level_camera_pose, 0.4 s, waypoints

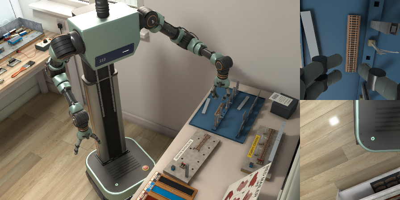R -427 1469 1356, 0 100 0, 81 0 58, 126, tips 0 -75 146, 12 74 147, -12 74 147. L 356 1256 1515, 0 100 0, 88 0 -48, 20, tips 0 19 145, 12 -18 147, -12 -18 147. Base. Camera 2139, -3 64 77, 100 4 0
R393867589500600500581500558126t500500500i500500500m500500500 L589814629500600500588500452020t500500500i500500500m500500500 B500500500

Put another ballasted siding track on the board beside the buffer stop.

L589834629
